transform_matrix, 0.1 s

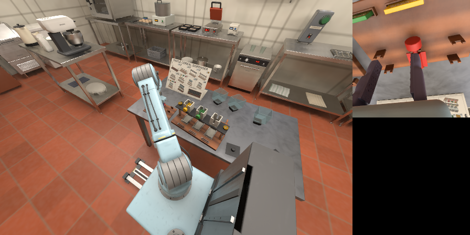R 493 -431 99, -1 0 -100, 100 -1 -1, 47. Base. Camera -19 118 777, 34 -55 -76, -85 -52 0
matrix: 0.008 1.000 -0.008 0.493 1.000 -0.008 -0.004 -0.431 -0.004 -0.008 -1.000 0.099; gripper: 0.047
base: 0.000 0.000 0.000

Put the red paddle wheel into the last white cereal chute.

matrix: 0.001 1.000 -0.001 0.509 1.000 -0.001 -0.002 -0.433 -0.002 -0.001 -1.000 0.088
